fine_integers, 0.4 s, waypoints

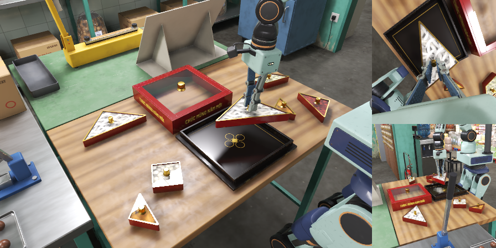R 350 169 137, 1 6 -100, 99 -17 0, 15. Camera -163 701 656, 66 -39 -64, -52 -85 -2
34978,16890,13733,-23744,-19992,-679,1512

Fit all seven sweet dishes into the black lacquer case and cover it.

27261,21580,11812,-18170,-24965,-587,0
